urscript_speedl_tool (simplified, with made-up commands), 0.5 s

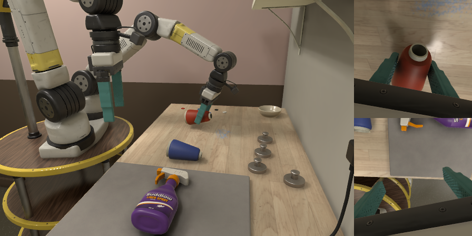R -168 192 615, 0 100 0, 1 0 -100, 110. L 89 370 1006, -34 92 17, -44 0 -90, 55. Camera 417, -1 34 94, 100 4 0

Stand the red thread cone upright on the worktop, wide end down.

right: speedl(in_tool([0.000, 0.000, 0.000, 0.00, 0.00, 0.00]), a=5)
right: rq_move(0)
left: speedl(in_tool([0.006, -0.006, -0.031, 0.08, 0.63, 0.34]), a=5)
left: rq_move(150)
